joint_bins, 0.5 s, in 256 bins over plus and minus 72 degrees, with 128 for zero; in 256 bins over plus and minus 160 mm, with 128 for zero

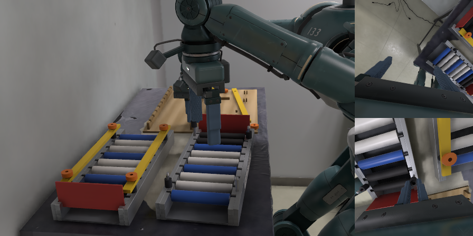R joints 89 31 -95 99 -91 84 -18, 458 -106 111, 0 0 -100, 100 -8 0, 16. L joints 130 83 -103 102 -79 115 -139, 355 459 310, -1 0 -100, 35 -93 0, 110. Torso joints 329. Base. Camera 268 1169 590, 18 -92 -35, -98 -16 -6

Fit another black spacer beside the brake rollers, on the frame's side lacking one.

127 127 128 127 127 127 127 25 128 127 128 127 128 128 128 255 128 128 128 128
